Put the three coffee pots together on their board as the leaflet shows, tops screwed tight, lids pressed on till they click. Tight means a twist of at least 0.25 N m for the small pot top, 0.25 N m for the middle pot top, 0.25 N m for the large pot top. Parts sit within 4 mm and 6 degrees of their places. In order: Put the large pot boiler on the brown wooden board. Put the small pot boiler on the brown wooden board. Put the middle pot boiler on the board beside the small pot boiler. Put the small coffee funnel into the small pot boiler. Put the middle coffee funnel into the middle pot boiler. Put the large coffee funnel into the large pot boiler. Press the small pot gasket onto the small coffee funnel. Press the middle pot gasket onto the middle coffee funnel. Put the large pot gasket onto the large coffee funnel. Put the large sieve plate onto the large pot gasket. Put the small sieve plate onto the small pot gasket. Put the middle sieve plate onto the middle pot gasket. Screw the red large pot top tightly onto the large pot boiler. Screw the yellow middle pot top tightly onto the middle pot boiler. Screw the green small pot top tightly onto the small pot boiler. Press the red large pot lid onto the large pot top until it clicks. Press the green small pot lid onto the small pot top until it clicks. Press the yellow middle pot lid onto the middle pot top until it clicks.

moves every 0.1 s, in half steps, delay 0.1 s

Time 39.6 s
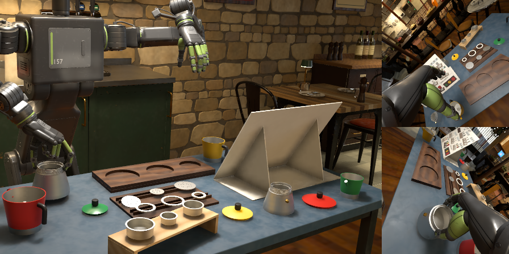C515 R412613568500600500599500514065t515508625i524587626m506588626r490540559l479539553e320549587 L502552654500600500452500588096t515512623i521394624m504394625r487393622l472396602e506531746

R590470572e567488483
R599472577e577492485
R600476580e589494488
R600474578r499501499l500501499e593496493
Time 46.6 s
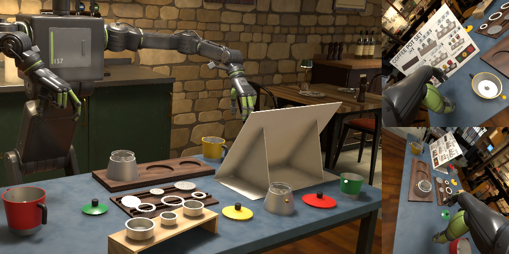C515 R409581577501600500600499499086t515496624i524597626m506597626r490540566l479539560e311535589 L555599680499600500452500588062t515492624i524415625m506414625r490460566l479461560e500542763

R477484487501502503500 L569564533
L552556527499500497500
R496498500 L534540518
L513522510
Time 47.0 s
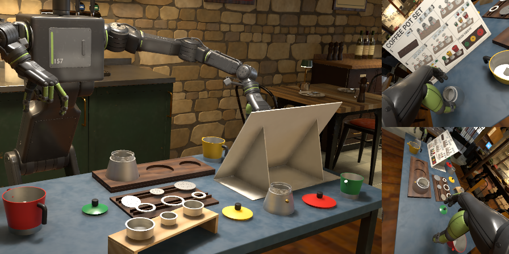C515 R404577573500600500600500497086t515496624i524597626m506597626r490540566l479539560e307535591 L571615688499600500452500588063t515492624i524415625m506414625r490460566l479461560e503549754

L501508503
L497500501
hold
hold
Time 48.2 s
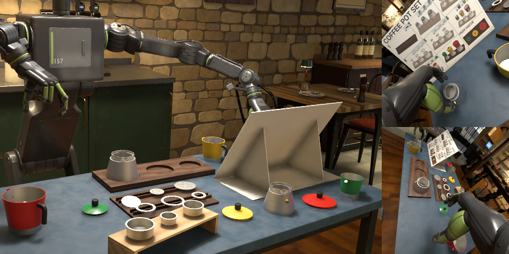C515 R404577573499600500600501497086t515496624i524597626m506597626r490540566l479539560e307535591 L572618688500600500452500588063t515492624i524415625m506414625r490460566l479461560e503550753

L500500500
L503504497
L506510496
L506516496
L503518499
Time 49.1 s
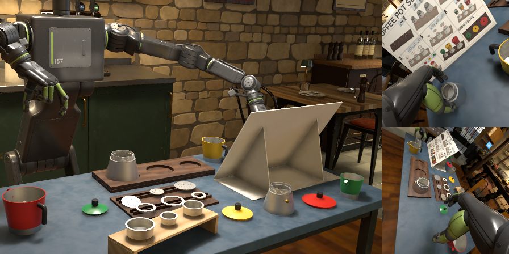C515 R404577573499600500600501497086t515496624i524597626m506597626r490540566l479539560e307535591 L574624687500600500452500588063t515492624i524415625m506414625r490460566l479461560e503554749

L498498499t500488500i500512500
L498496499500502500500t500496500i500501500m500502500
Lt501491499i499503500m500503499r500500498l500500498
Lt501483497i499506499m500507498r500500497l501500497
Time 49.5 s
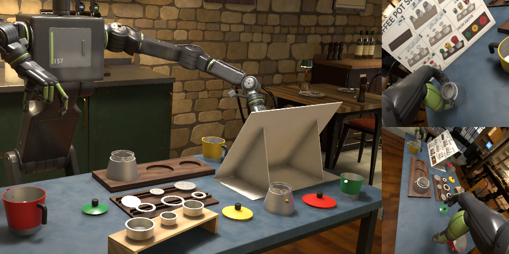C515 R404577573499600500600501497086t515496624i524597626m506597626r490540566l479539560e307535591 L574624687500600500453500588044t515483625i524425626m506424626r490460566l479461560e503554748

Lt501479495i499510498m500510497
Lt501481496r500500497l501499497
L497492501t501480496i499512498m500512497r500500497
L496482500t501481496l500500498e504486501
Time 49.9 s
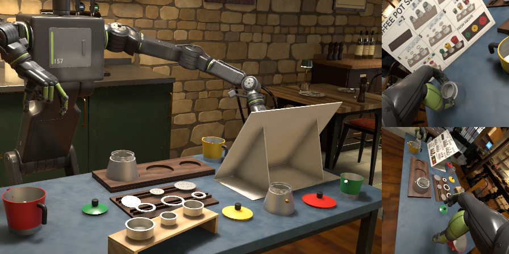C515 R404577573499600500600501497086t515496624i524597626m506597626r490540566l479539560e307535591 L574624687500600500453500588040t515480624i524424625m506424625r490460563l479461556e503554748

L490464494500502500500i499511498m500511497r500500497l500500498
L480444486500504500500t501482496i499509498m500509498l500500498
L463426475500506500500t501484497i499508499m500508498r500499497l500499498
L448416462500510500500t500486497i499507499l500499498
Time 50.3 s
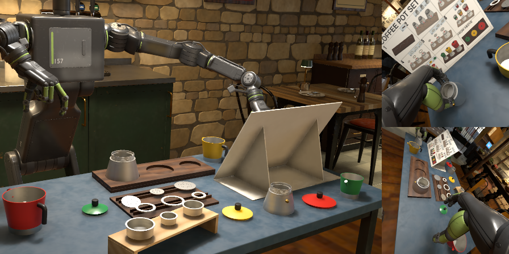C515 R404577573499600500600501497086t515496624i524597626m506597626r490540566l479539560e307535591 L572618686500600500455500589040t515481624i524425625m506425625r490460560l479460554e504550750

L434426450500512500500m500507498
L423442440500512500500t500487498i499507499r499499498
L413464431500514500500t501487498l500499499
L406480427500514500500
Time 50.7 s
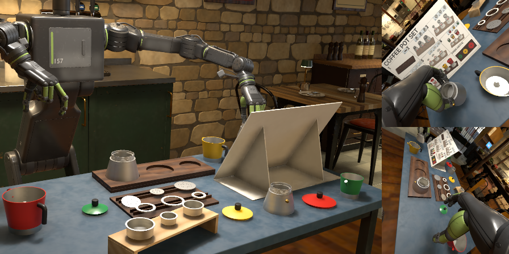C515 R403577573499600500600501497086t515496624i524597626m506597626r490540566l479539560e307535591 L559603675500600500462500593041t515481624i524425625m506425625r490459557l479459552e503544755

L401492423499514502500e505498481
L400496420499514502500i499506499r500498499e511496468
L402500421500514500500
L403506425500512500500
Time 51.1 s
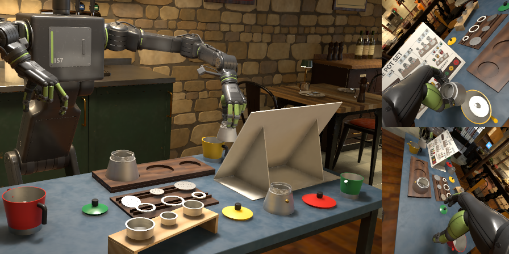C515 R404577573499600500600501497086t515496624i524597626m506597626r490540566l479539560e307535591 L536601656500600500474500596041t515481624i524425625m506425625r490458556l478458551e505544750

L406514429498512499500
L414528434500512500500
R499498502 L432534448500510500500
L452534464500508500500
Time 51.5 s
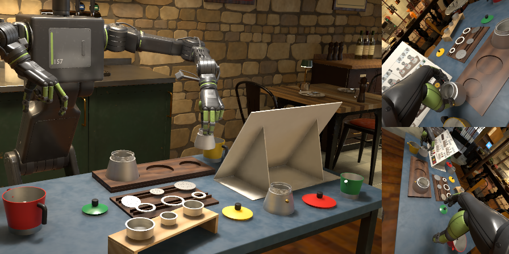C515 R403577573500600500600500497086t515496624i524597626m506597626r490540566l479539560e307535591 L516606641500600500483500598041t515481624i524425625m506425625r490457556l478458551e506548739

L473526481
L490516494
hold
hold
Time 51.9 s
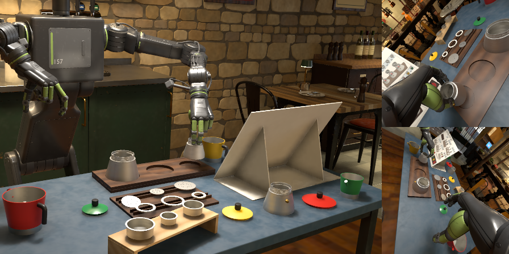C515 R404577573500600500600500497086t515496624i524597626m506597626r490540566l479539560e307535591 L511611637500600500485500599041t515481624i524425625m506425625r490457556l478458551e506550736

hold
hold
hold
hold
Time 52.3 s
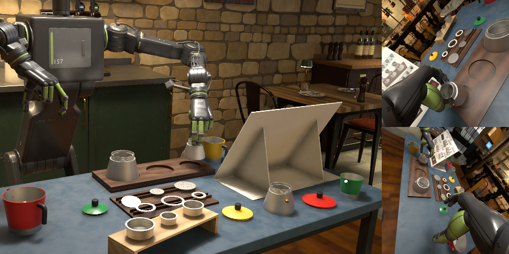C515 R403577573500600500600500497086t515496624i524597626m506597626r490540566l479539560e307535591 L511611637500600500485500599041t515481624i524425625m506425625r490457556l478458551e506550736

hold
L499498504
hold
L499498502
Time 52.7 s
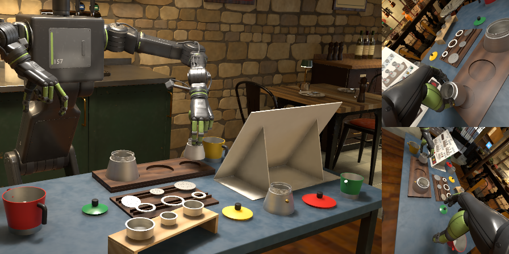C515 R404577573500600500600500497086t515496624i524597626m506597626r490540566l479539560e307535591 L511611637500600500485500599041t515481624i524425625m506425625r490457556l478458551e506550737

hold
hold
L495502502
L491508505
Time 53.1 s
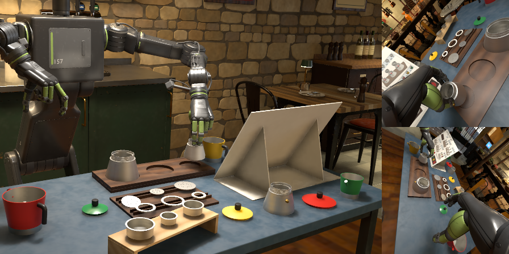C515 R404577573500600500600500497086t515496624i524597626m506597626r490540566l479539560e307535591 L511611637500600500485500599041t515481624i524425625m506425625r490457556l478458551e506550737

L487518510499500502500
L487526512
L488526508501500503500
L491522505
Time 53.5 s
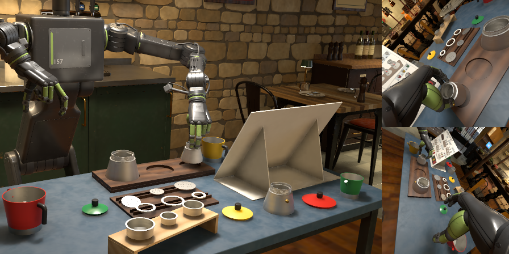C515 R403577573500600500600500497086t515496624i524597626m506597626r490540566l479539560e307535591 L509616638499600500485500599041t515481624i524425625m506425625r490457556l478458551e506552738

L495518502
L499516502
L499510502
L499506502t500490498i499505499m500505499
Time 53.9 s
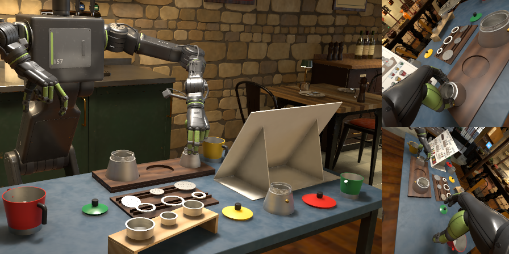C515 R403577573500600500600500497086t515496624i524597626m506597626r490540566l479539560e307535591 L508621639498600501485499599041t515481624i524425625m506425625r490457556l478458551e505554737

L497500501498502499500t500497500i500502500m500502500
Lt500501500i500499500m500499500
L499498502500502500500t500503500i500496500m500496500
Lt500504500i500494500m500494500e501490496
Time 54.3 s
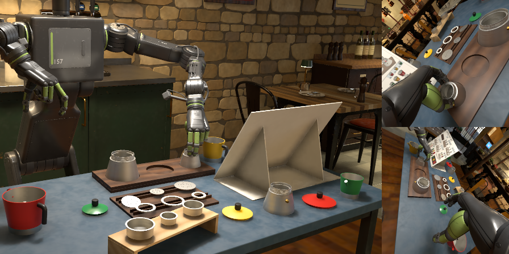C515 R403577573500600500600500497086t515496624i524597626m506597626r490540566l479539560e307535591 L508621639498600500486500599043t515483625i524425626m506425625r490457556l478458551e505554737

L499496502t500511500i500489500m500488500r500502504l501502502
L497494501t500509500i500492500m500492500r500501504l501502505
Lt500506500r500502507l500501504
Lt500501500m501500500l500501503
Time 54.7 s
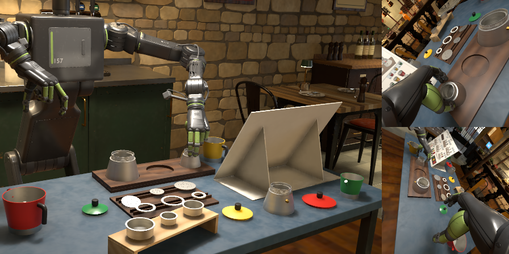C515 R404577573500600500600500497086t515496624i524597626m506597626r490540566l479539560e307535591 L508621639498600500486500599062t515492625i524415626m506414625r490459558l479460553e505553737

Lr500500504
Lr500500502l500500502
L499496502r500500502l500500502
L499492502r500500502
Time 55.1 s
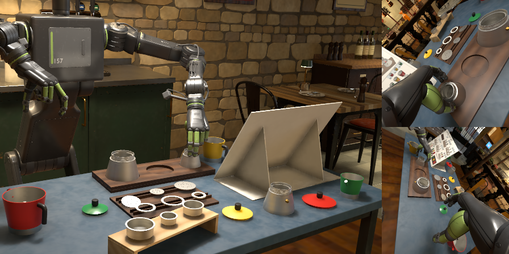C515 R403577573500600500600500497086t515496624i524597626m506597626r490540566l479539560e307535591 L508621639498600500486500599063t515493625i524414625m507414625r490459564l478461557e505553737

L499486502r500500502l501500502
L499470504500502500500
L495452507500504500500r500501501
L493430512500508500500l500500501
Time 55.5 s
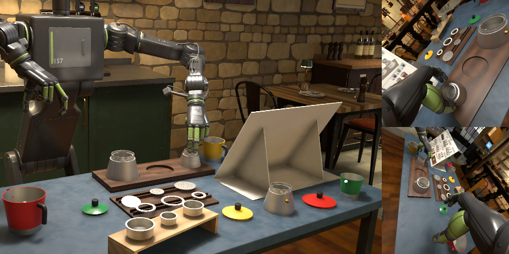C515 R404577573500600500600500497086t515496624i524597626m506597626r490540566l479539560e307535591 L508616639498600500487500599063t515493625i524414625m507414625r490459566l479461559e506552738

L489414517500512500500
L488400519500514500500
L485394522500516500500
L485390522500518500500
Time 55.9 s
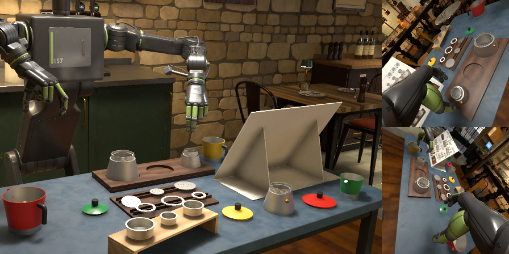C515 R403577573500600500600500497086t515496624i524597626m506597626r490540566l479539560e307535591 L506594643499600500498500600063t515493625i524414625m507414625r490460566l478461560e506544744

L487390523500520500500
L485390522500520500500e502462507
L485392522500518500500
L488402521500516500500
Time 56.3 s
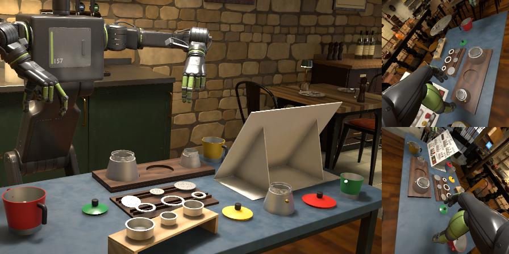C515 R404577573499600500600501497086t515496624i524597626m506597626r490540566l479539560e307535591 L503574647500600500511500599063t515493625i524414625m507414625r490460566l478461560e506538746

L490416520500514500500
L492440514500510500500
L494462509
L497482503502502501500
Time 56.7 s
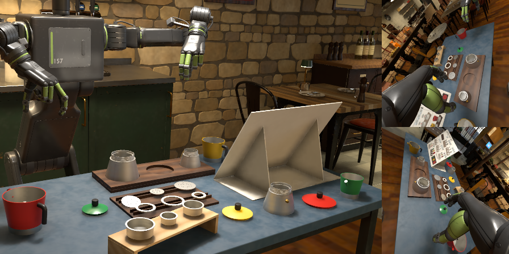C515 R403577573500600500600500497086t515496624i524597626m506597626r490540566l479539560e307535591 L501558651500600499519501598063t515493625i524414625m507414625r490460566l478461560e506533746

hold
hold
hold
B502502500
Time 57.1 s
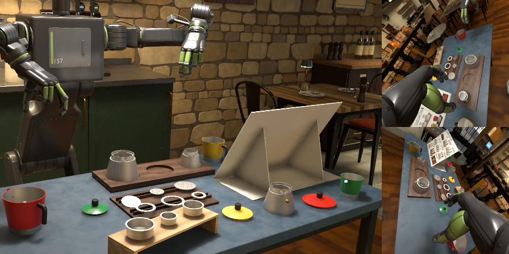C515 R404577573500600500600500497086t515496624i524597626m506597626r490540566l479539560e307535591 L501557651500600500520500598063t515493625i524414625m507414625r490460566l478461560e506533745

B506506500
B513513500
B520521500
B527527500
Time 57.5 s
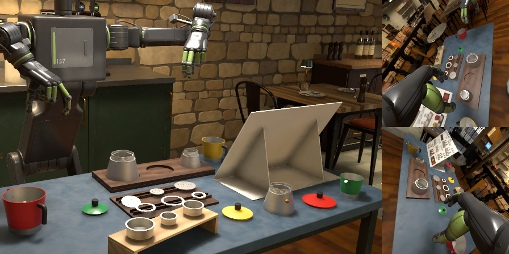C515 R410577572500600501600500497086t515496624i524597626m506597626r490540566l479539560e315535590 L507556650500600500520500598063t515493625i524414625m507414625r490460566l478461560e513533744

B532533500
B537538500
B541542500
B544545500
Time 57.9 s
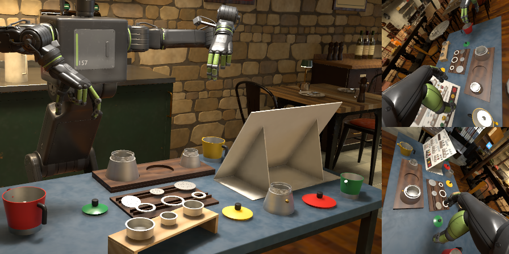C515 R430577570500600500600500497086t515496624i524597626m506597626r490540566l479539560e331535588 L528557648500600500520500598063t515493625i524414625m507414625r490460566l478461560e529533743

B546547500
B547548500
B548548500
B547547500
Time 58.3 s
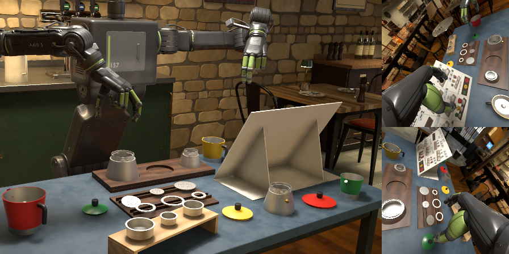C515 R463577567500600500600500497086t515496624i524597626m506597626r490540566l479539560e366535585 L560557644500600500520500598063t515493625i524414625m507414625r490460566l478461560e565533739

B544545500
B541542500
B537538500
B532533500
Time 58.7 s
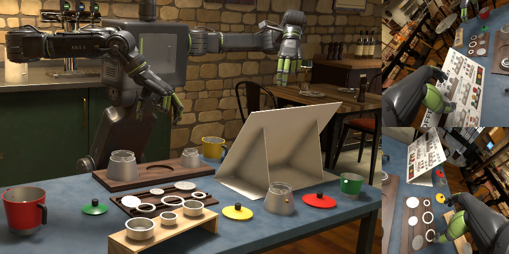C515 R486577564499600500600501497086t515496624i524597626m506597626r490540566l479539560e387535583 L584557642499600500520500598063t515493625i524414625m507414625r490460566l478461560e585533737

B527527500
B521521499
B514514499
B507507500
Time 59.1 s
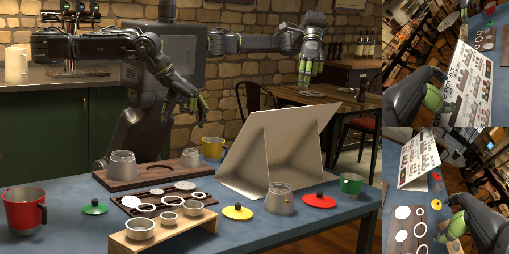C515 R502577563499600500600501497086t515496624i524597626m506597626r490540566l479539560e403535581 L600557640499600500520500598063t515493625i524414625m507414625r490460566l478461560e602533735

hold
hold
hold
hold
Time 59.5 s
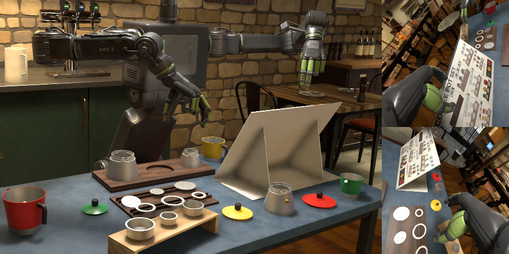C515 R502577563500600500600500497086t515496624i524597626m506597626r490540566l479539560e406535581 L600556641500600500520500598063t515493625i524414625m507414625r490460566l478461560e605533735

hold
hold
hold
hold
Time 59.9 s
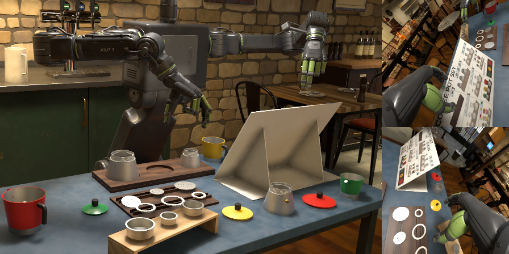C515 R503577562499600501600501497086t515496624i524597626m506597626r490540566l479539560e406535580 L601557640499600500520500598063t515493625i524414625m507414625r490460566l478461560e605533735

hold
R499498502
R512504503500498500500
R529514503500496500500t500505500i499496500m500496500
